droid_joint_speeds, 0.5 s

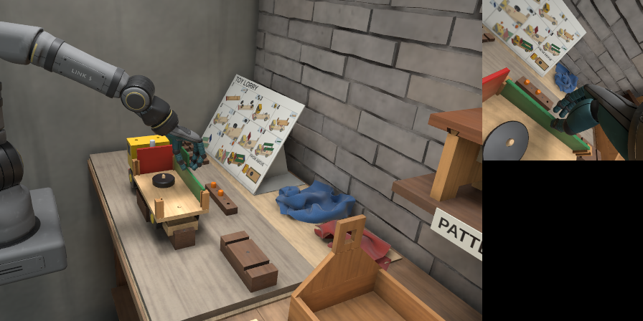R joints 63 -6 46 120 18 27 -22, 472 -89 162, 3 -3 -100, 99 -14 3, 11, tips 13 27 105, 21 50 106, 6 51 105. Torso joints 472. Camera 147 -914 576, 45 79 -41, 88 -47 6

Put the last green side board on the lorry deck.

[0.13, -0.01, 0.55, -0.25, -0.21, 0.18, 0.56, 0.65, 0.000, -0.008, 0.002, -0.002, 0.005, 0.000, 0.000, 0.005, 0.001, -0.001]
